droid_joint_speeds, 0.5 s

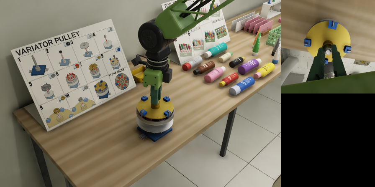R joints -1 41 92 0 48 165, 915 12 924, 0 0 -100, 27 -96 0, 18. Torso joints 567. Base. Camera 486 640 1495, 50 -64 -58, -79 -62 0

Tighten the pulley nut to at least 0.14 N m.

[0.00, 0.00, 0.00, 0.00, 0.00, 0.04, 0.68, 0.000, 0.000, 0.000, 0.000]
